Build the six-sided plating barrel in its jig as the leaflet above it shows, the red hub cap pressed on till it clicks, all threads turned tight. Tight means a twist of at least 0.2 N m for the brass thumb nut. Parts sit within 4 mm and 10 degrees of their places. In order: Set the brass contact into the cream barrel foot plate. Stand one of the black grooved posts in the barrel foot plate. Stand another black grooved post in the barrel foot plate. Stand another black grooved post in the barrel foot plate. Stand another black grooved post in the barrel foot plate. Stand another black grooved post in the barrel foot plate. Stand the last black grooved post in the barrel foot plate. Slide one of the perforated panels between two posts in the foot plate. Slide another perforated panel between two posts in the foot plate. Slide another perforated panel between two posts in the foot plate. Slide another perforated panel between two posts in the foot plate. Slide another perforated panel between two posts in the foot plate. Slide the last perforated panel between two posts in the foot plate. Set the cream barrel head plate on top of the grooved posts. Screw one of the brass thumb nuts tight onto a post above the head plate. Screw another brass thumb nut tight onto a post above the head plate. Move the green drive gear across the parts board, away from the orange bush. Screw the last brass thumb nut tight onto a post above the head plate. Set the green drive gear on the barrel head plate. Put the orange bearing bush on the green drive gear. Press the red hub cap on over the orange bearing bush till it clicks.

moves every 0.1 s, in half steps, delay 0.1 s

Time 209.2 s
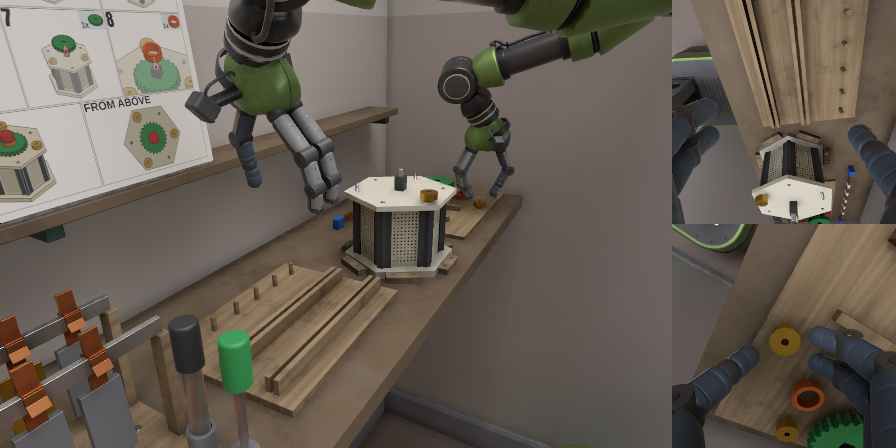C521 R576576486497600500400497495036t500473646i512527647m488526647e631482454 L485538374515598515428500570099t500559646i512442647m488443647e576485353

R502528497t500505500i500495500m500495500
R501526498t500505500i500495500m500495500
R503518499t500505500i500495500m500495500
Rt500505500i500495500m500495500
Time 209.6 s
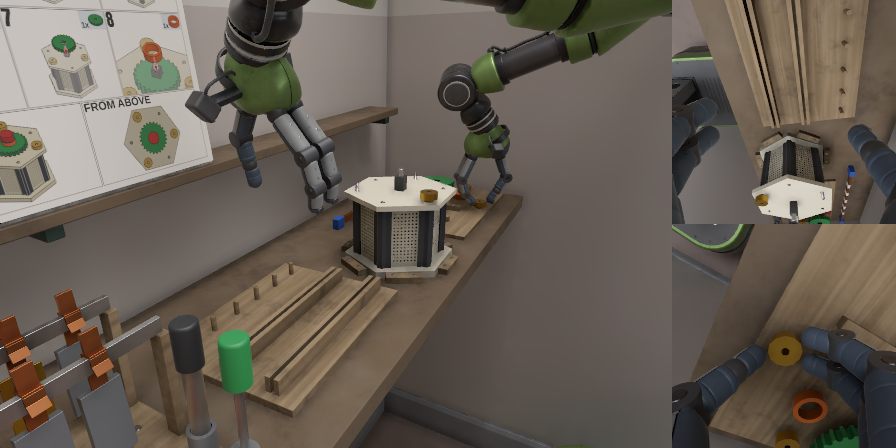C521 R576580485497600500400498495025t500478646i512521647m488520647e629481455 L486538374515598515428500570099t500559646i512442647m488443647e577485353

Rt500503500i500495500m500498500
Rt500500499i500495500m500500499
Rt500502500i500499500m500498500
Rt500505499i500498499m500495499
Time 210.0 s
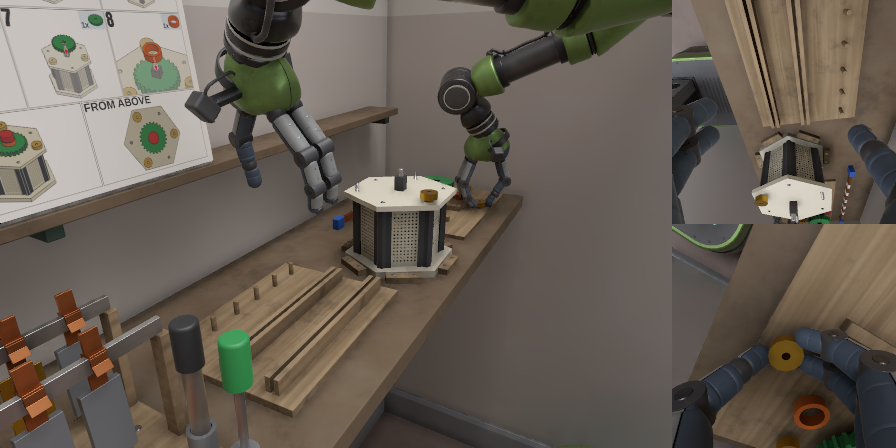C521 R576581485497600500400497495019t500481646i512516647m488519647e629481455 L485538374515598515428500570099t500559646i512442647m488443647e577485353

R500488500500494500500t500508497i500497498m500493498
R497468498500484500500t500508497i500496498
R486446492500458500500i500495499m500493498
R471430482500424500500i500495499
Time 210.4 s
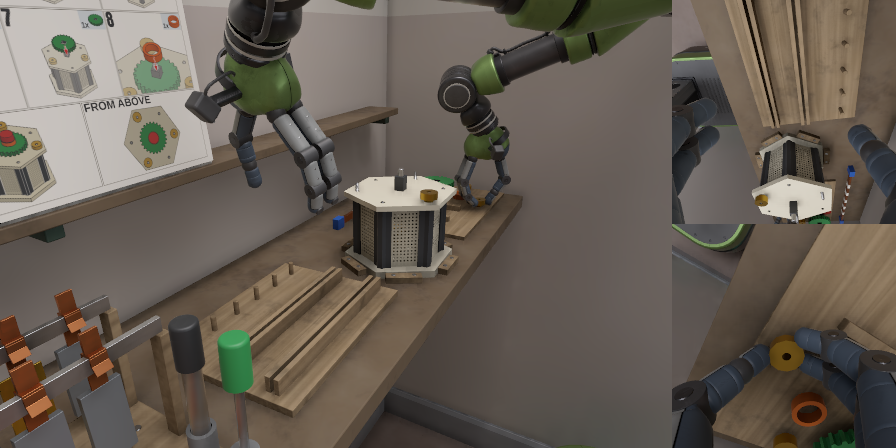C521 R576579485497600500400497491018t500482645i512516646m488518647e630481454 L485538374515598515428500570099t500559646i512442647m488443647e577485353

R451424472500396500500m500492498
R440424465500382500500t500508498i500494498
R432426462500378500500t500509497i500493497m500491497
R428430460500378500500
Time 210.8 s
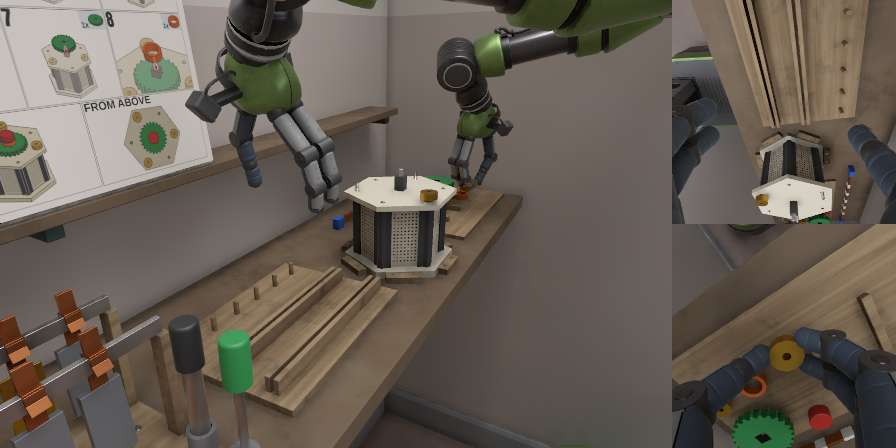C521 R567566480498600498425497434017t500482645i512516647m488518647e635483448 L486538374515598515428500570099t500559646i512442647m488443647e577485353

R427430459500378500500
R427432459502378501500i500494498
R428430457502376501500
R426430456499376502500
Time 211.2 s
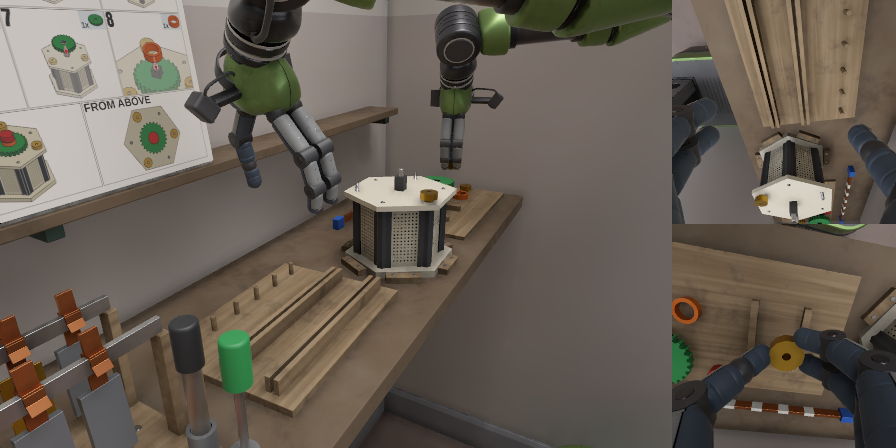C521 R553554473500600497488497401017t500483645i512516646m488518647e637484445 L485538374515598515428500570099t500559646i512442647m488443647e576485353

R425430458499376502500
R426434461499378502500
R430446461501378503500
R435460464501378503500
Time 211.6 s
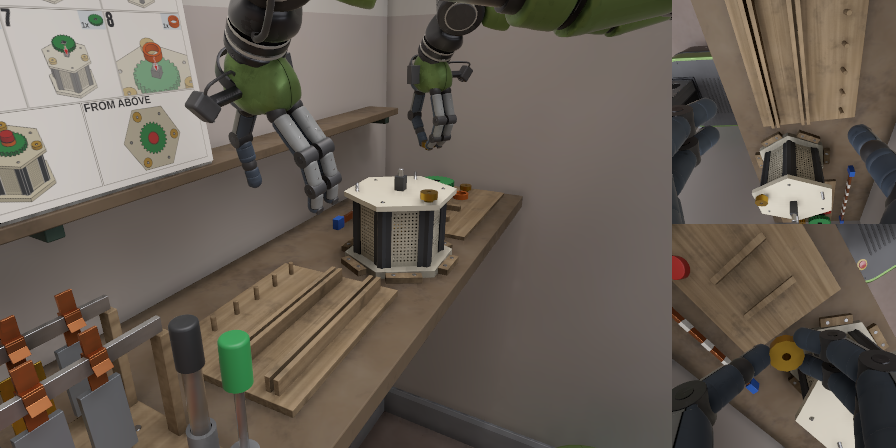C521 R542543466502600497551497414017t500483645i512516646m488518647e636484445 L485538374515598515428500570099t500559646i512442647m488443647e576485353

R449484473501392503500
R467508484501418503500
R486522492499448502500
hold
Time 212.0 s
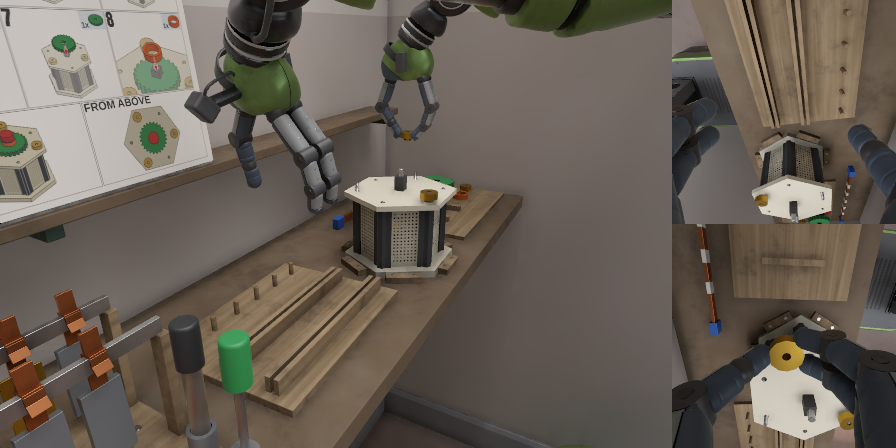C521 R531540461502600499594498467017t500483645i512516646m488518647e633483445 L485538374515598515428500570099t500559646i512442647m488443647e577485353

R503508499
hold
hold
hold
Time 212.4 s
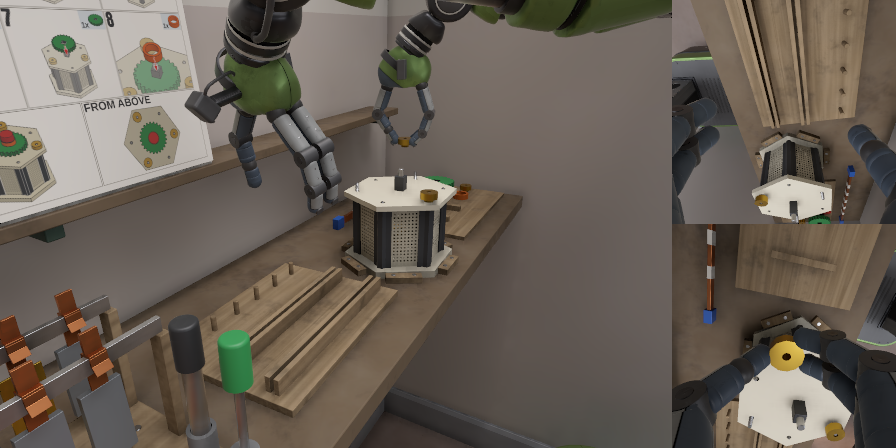C521 R531542460502600499596498474017t500483645i512516646m488518647e633483446 L485538374515598515428500570099t500559646i512442647m488443647e577485353

hold
B499501500
B493506500
B483515500
B475522500
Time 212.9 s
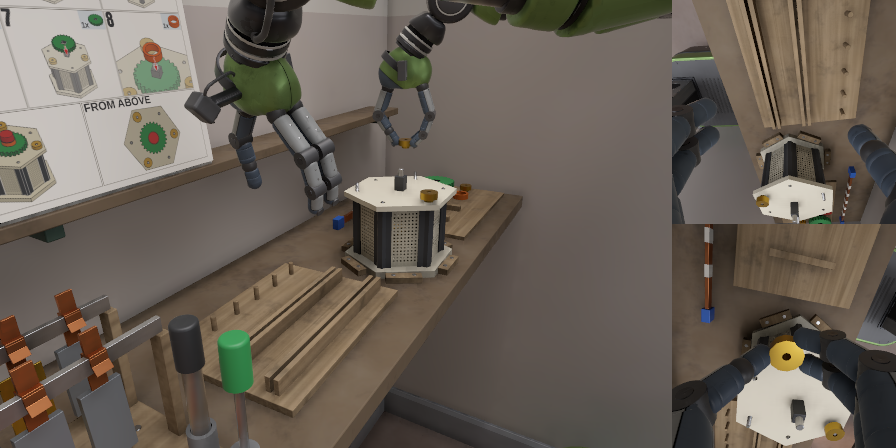C521 R532542458502600498596497474017t500483645i512516646m488518647e634483442 L486538372515598514428501570099t500559646i512442647m488443647e578485349

B474523500
B483515500
hold
hold
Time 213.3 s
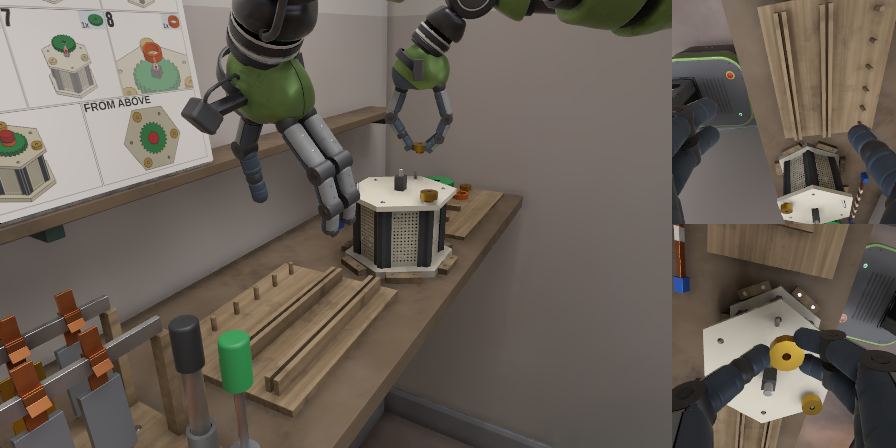C521 R535541443502600500596498474017t500483645i512516646m488518647e636483432 L489537357515598516428499569099t500559646i512442647m488443647e580485339

hold
hold
hold
hold
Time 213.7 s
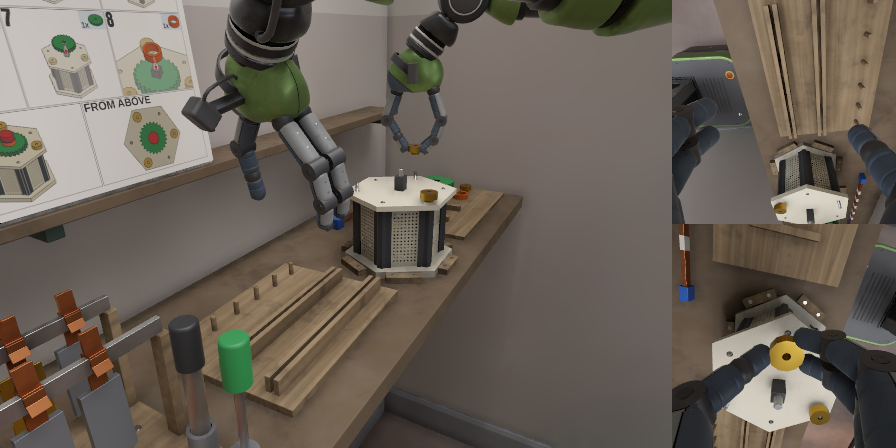C521 R534543449502600498596497473017t500483645i512516646m488518647e636483433 L488538363515598514428501570099t500559646i512442647m488443647e580485340

hold
hold
R500500504
hold
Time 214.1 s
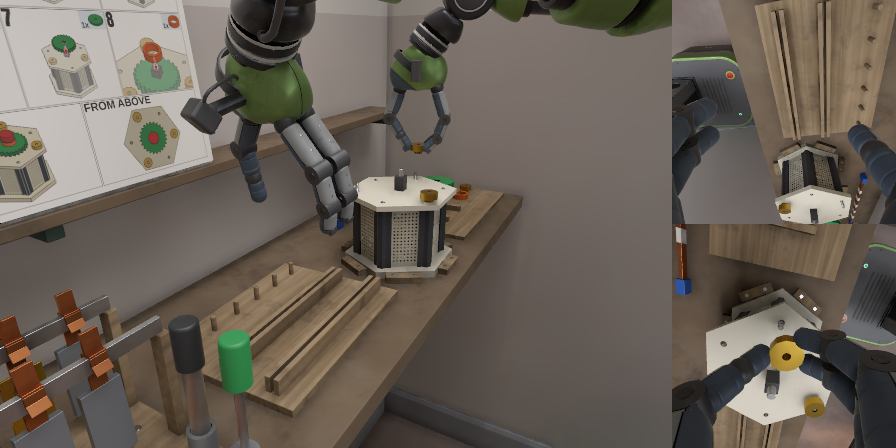C521 R534542446502600499596498474017t500483645i512516646m488518647e636483432 L489538360515598515428500570099t500559646i512442647m488443647e580485340

hold
hold
R504506498
R504514498500500500500
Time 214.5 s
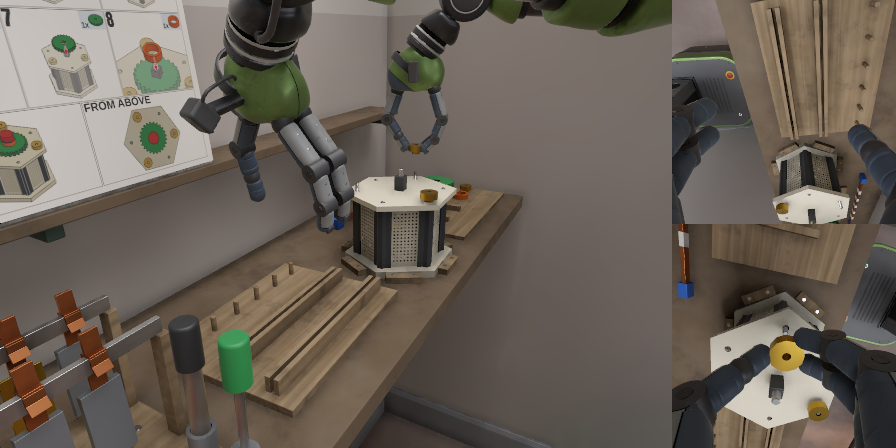C521 R534542448502600499596497473017t500483645i512516646m488518647e636483432 L488538362515598515428500570099t500559646i512442647m488443647e579485340

R503522499498500499500
R499524502
R498524503
R498522503498500499500
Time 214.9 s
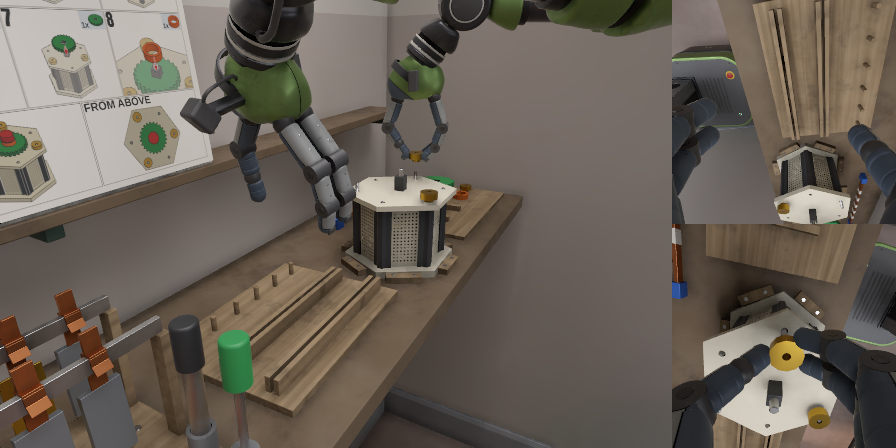C521 R534546447503600498596497474017t500483645i512516646m488518647e635483433 L488538361515598515428500570099t500559646i512442647m488443647e580485340

R502514501
Rm500490496
hold
hold
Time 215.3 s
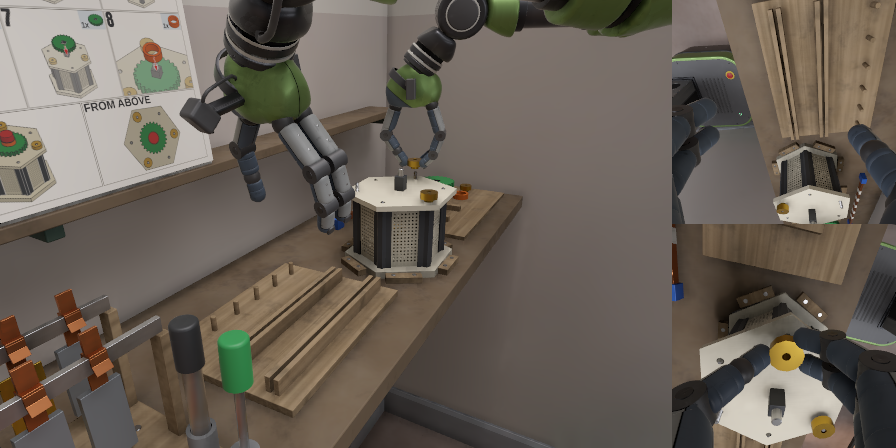C521 R534548447504600497596496474017t500482645i512516646m488518647e634483433 L488538361515598515428500570099t500559646i512442647m488443647e580485340

hold
R504500500499502502500
R504504500
R506510499
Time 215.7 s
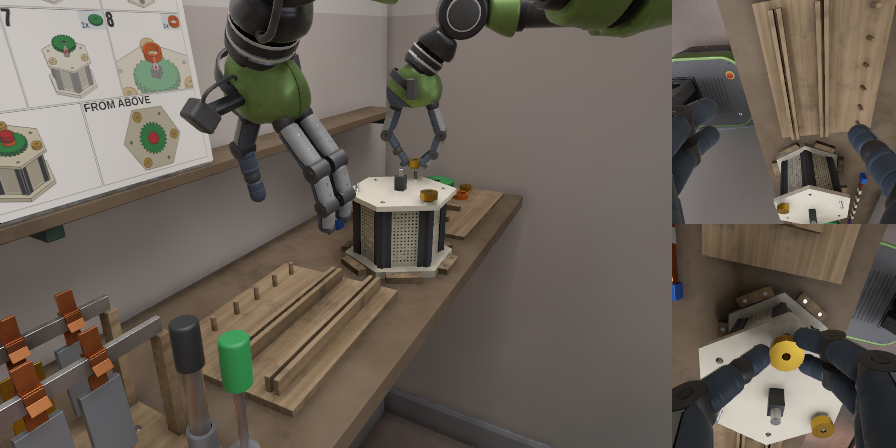C521 R534549447503600497596496473017t500482645i512516646m488518647e634483433 L488538361515598515428500570099t500559646i512442647m488443647e580485340

R506514499499500502500
R504512498
hold
R502500501
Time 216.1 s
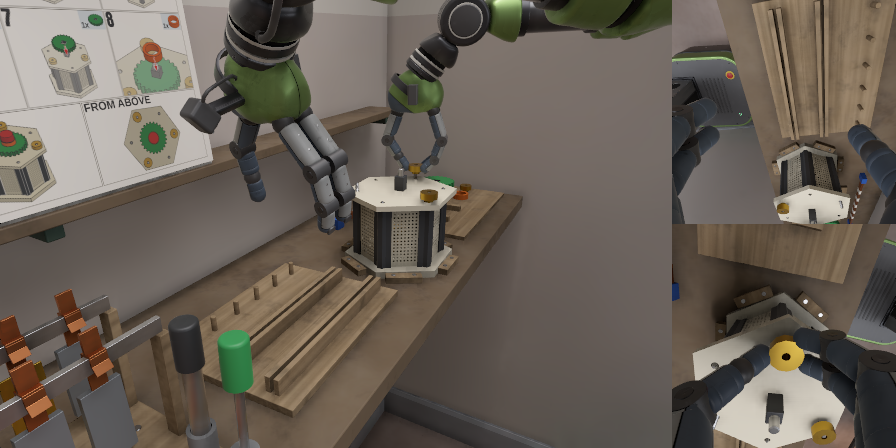C521 R534551447503600497596497473017t500482645i512516646m488517647e635483433 L488538361515598515428500570099t500559646i512442647m488443647e580485340

hold
hold
R503504499502500501500
R503510499
R503510499
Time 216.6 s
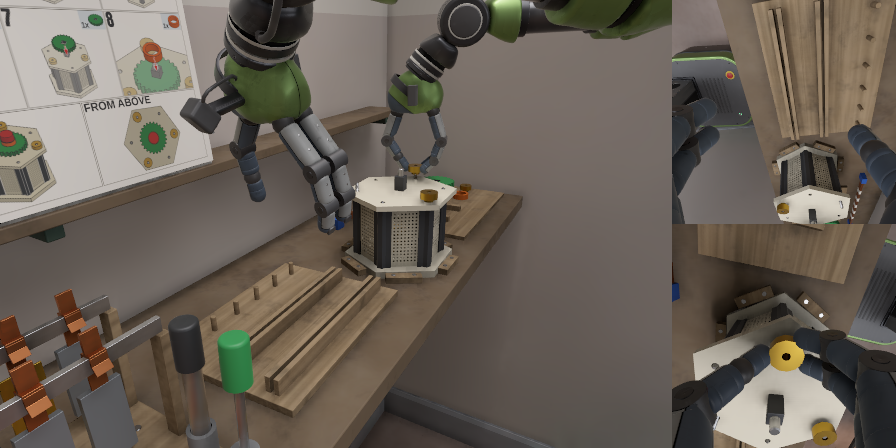C521 R534551447502600497596497473017t500482645i512516646m488518647e635483433 L488538361515598515428500570099t500559646i512442647m488443647e580485340

hold
hold
R502502501502510501500t500510497i500493498m500490497
R500502500504524500500t500512496i500491497m500488496
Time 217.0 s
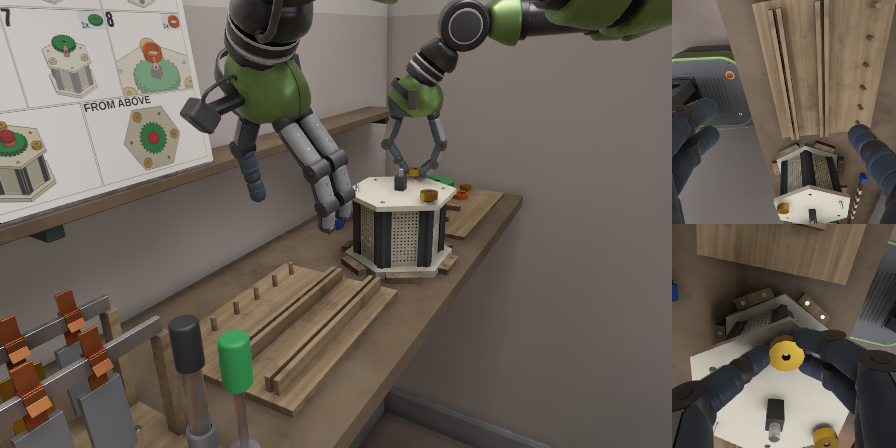C521 R534552447502600497596497473017t500482645i512516646m488517647e635483433 L488538361515598515428500570099t500559646i512442647m488443647e580485340

R499502502503546499500
R501502503501570498500
R502500504500598500500t500512496m500487496
R502500504500620500500
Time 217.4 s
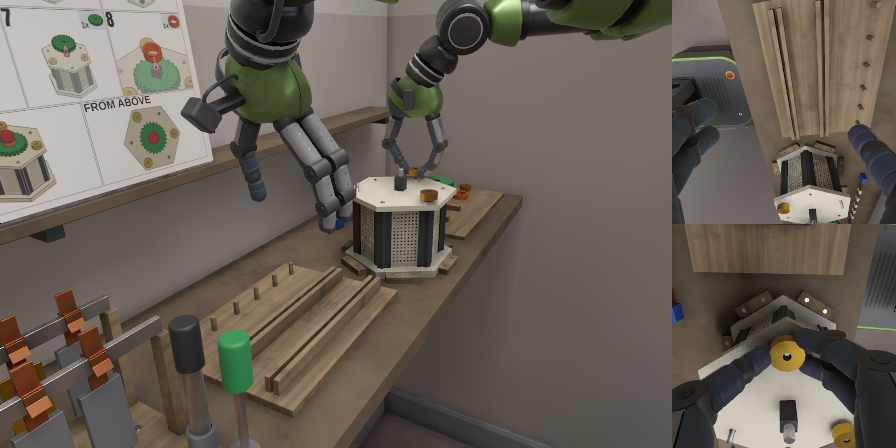C521 R534553447502600498587497451016t500483645i512516646m488517647e633482432 L489538361515598515428500570099t500559646i512442647m488443647e579485340

R504500505500634500500
R504500505500640500500
R504500505503642499500
R505500503503642499500
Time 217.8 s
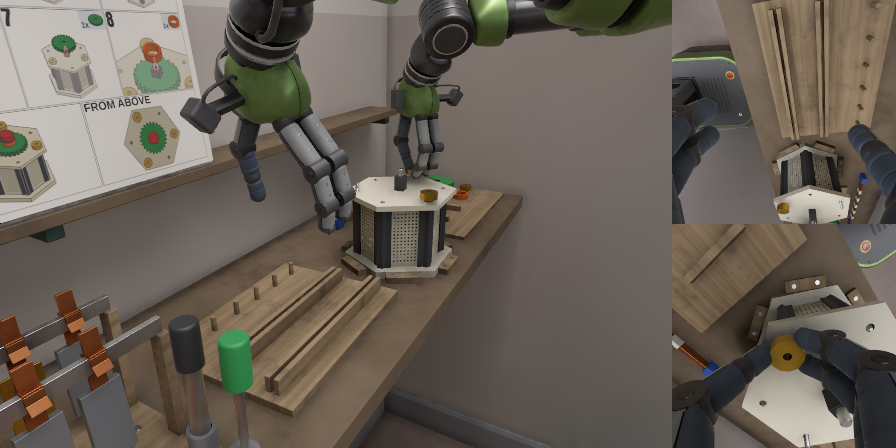C521 R534553448500600496531496405016t500484645i512516646m488517647e624479430 L488538361515598515428500570099t500559646i512442647m488443647e579485340

R505500503501642498500
R506500501499640497500
R506500501499640497500
R506500499499640497500
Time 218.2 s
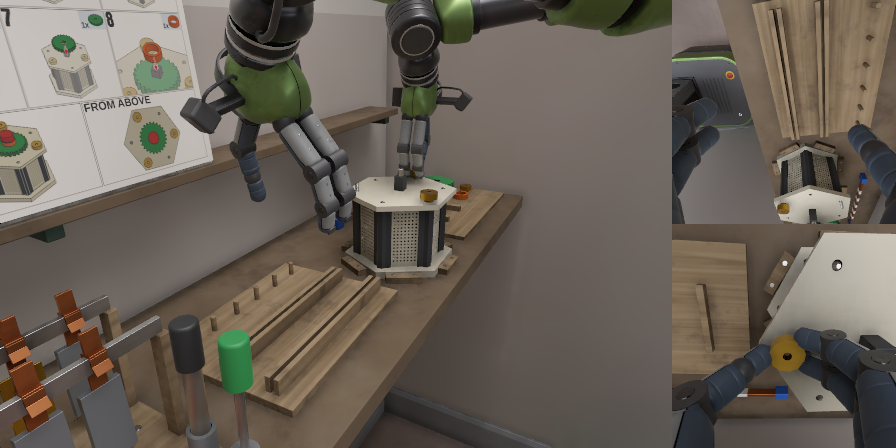C521 R535553447497600497441496419016t500484645i512516646m488517647e607470432 L488538361515598515428500570099t500559646i512442647m488443647e579485340

R506500499499642497500
R506500499499642497500
R506500499499642497500
R504500498498640499500
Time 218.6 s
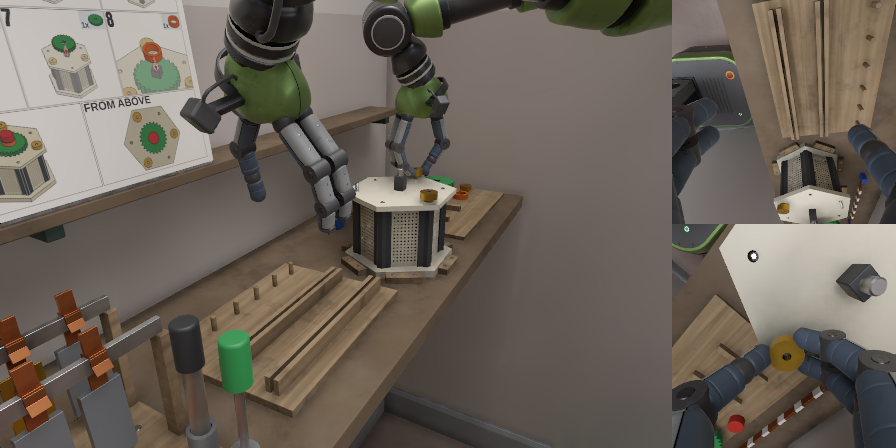C521 R535553447496600500401496489016t500483645i512515646m488517647e599464437 L488538361515598515428500570099t500559646i512442647m488443647e580485340

R504500498498640499500
R504500498497642501500
R501500498497642501500
R501500498497642501500
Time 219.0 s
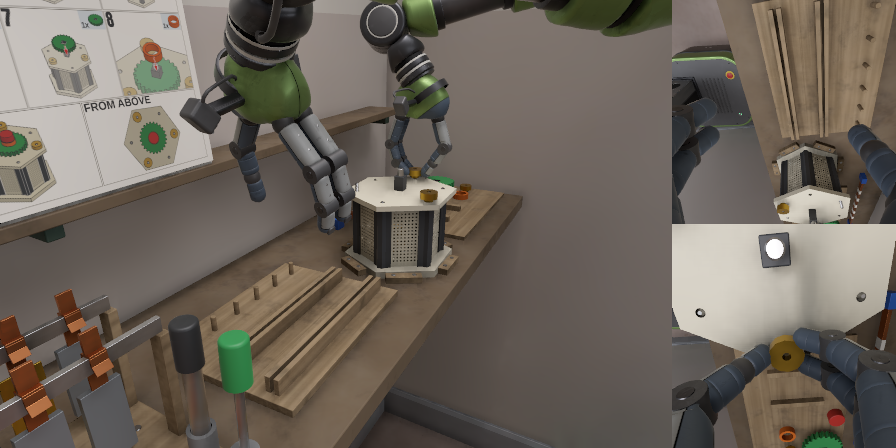C521 R535553447497600503419496558016t500483645i512515646m488517647e602465440 L488538361515598515428500570099t500559646i512442647m488443647e580485340

R501500498496640500500
R500500500497640501500
R500500500497642501500
R500500500499642502500
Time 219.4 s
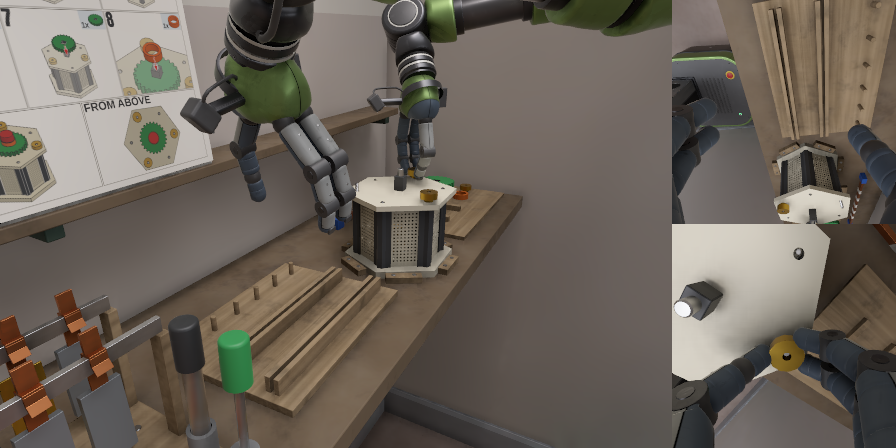C521 R534553446500600503489497599016t500483645i512515646m488517647e613473441 L488538361515598515428500570099t500559646i512442647m488443647e580485340

R499500502499642502500
R499498502498640503500
R501500503498638503500
R501500503500634504500
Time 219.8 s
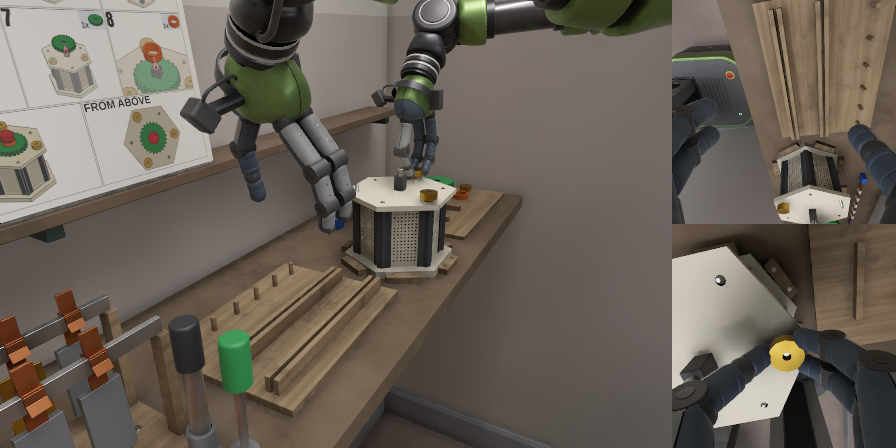C521 R534553447503600503567496574016t500483645i512515646m488517647e626480438 L489538361515598515428500570099t500559646i512442647m488443647e580485340

R502500504501618503500
R503500502501598503500
R503500502501562503500
R502500501499532502500
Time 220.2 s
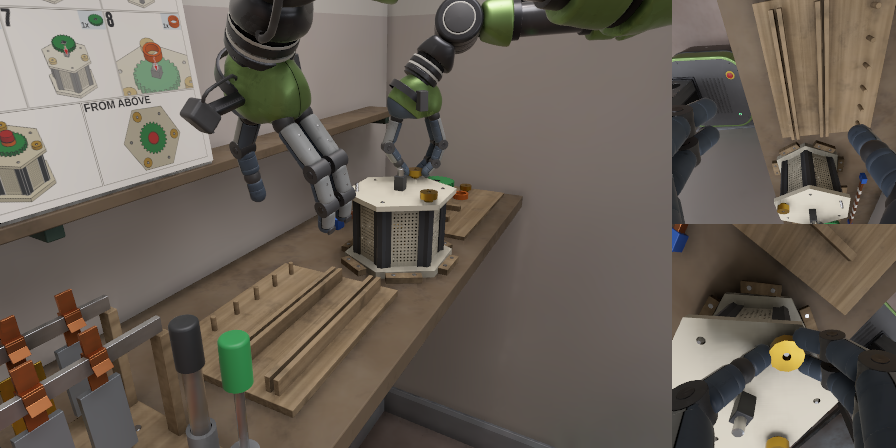C521 R534553447503600500600497505016t500483645i512515646m488517647e634483434 L488538361515598515428500570099t500559646i512442647m488443647e579485340

hold
hold
hold
R502498501502494501500t500509496i500493497m500490496
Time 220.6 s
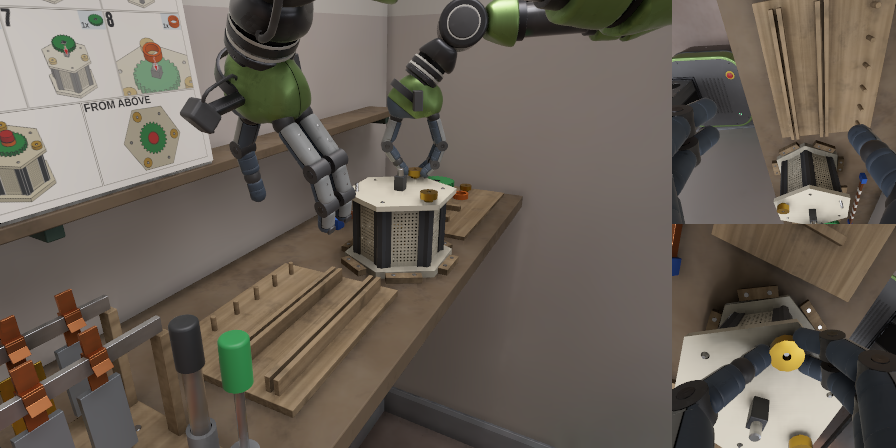C521 R534553447502600499600498497016t500483645i512515646m488517647e634483433 L488538361515598515428500570099t500559646i512442647m488443647e579485340

R502496501500486500500t500504499i500497499m500496499
R502494501500470500500t500499500i500501500m500501500
R500494500500452500500t500498500i500502500m500502500
R501496498500422500500t500497500i500503500m500503500
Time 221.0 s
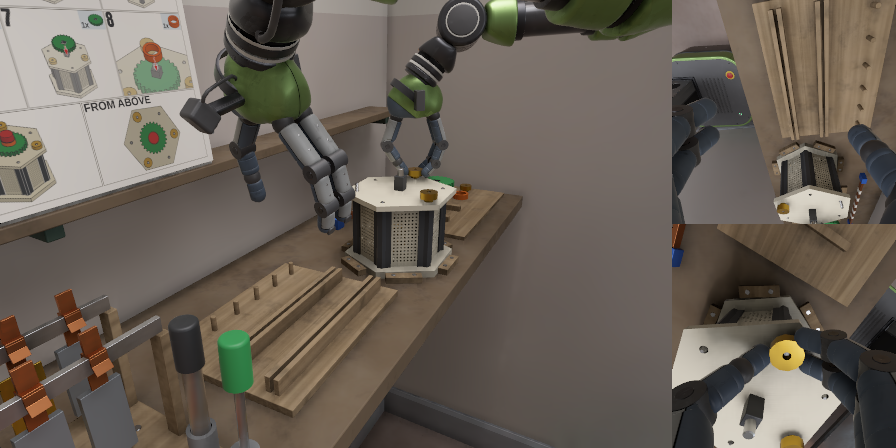C521 R534552447503600500600497508019t500482646i512517647m488519647e634483434 L488538361515598515428500570099t500559646i512442647m488443647e579485340

R501496498500396500500t500496500i500503500m500503500
R502498497500376500500t500495500i500504500m500504500
R502498497499364502500t500497500m500503500
R504498498499358502500m500501499
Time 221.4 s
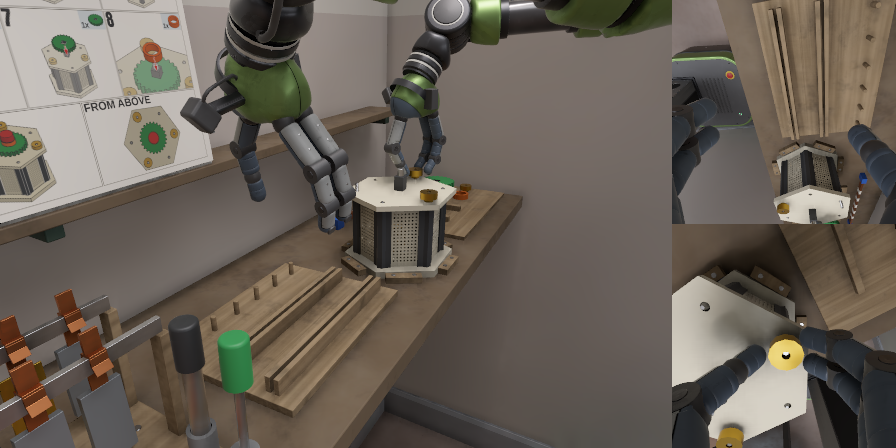C521 R534552447503600502577496564027t500477646i512521647m488522647e630481436 L488538361515598515428500570099t500559646i512442647m488443647e579485340

R504498498499356502500
R506496499499356502500i500501500
R506498499498356499500
R507498500498356499500
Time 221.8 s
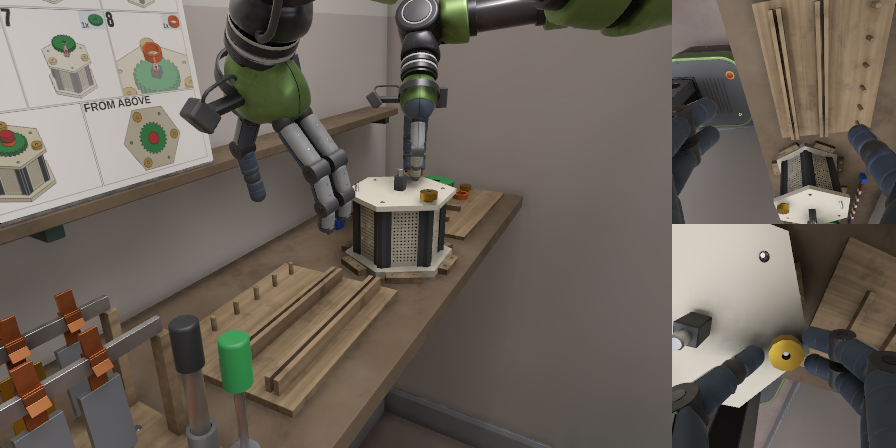C521 R534552447499600503501497600029t500476646i512522647m488523646e618476440 L488538361515598515428500570099t500559646i512442647m488443647e580485340

R507498500501358498500
R508496503501358498500
R508496503501358498500
R505496503501356498500
